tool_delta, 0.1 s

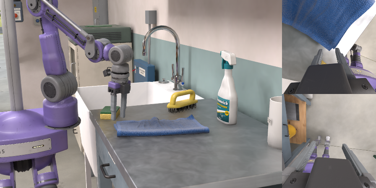R -460 217 1025, 0 100 0, -94 0 -34, 80. L -96 408 1368, -8 99 7, -69 0 -73, 37. Camera 1324, 0 23 97, 100 2 0

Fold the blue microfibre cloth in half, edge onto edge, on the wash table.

L502500515501501500488
